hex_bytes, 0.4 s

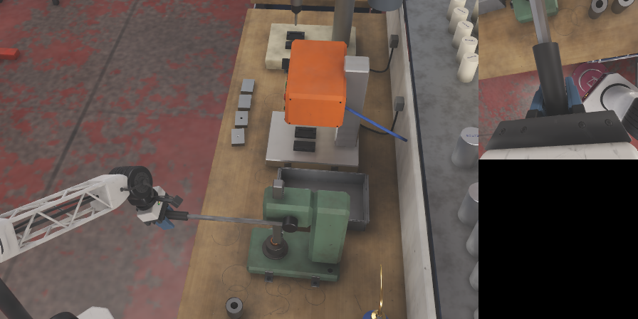R -268 1269 877, 43 90 -5, -14 1 -99, 26. Camera 1502, -4 75 66, 100 5 0

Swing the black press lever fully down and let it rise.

747803B7D7FA8147FFC9B
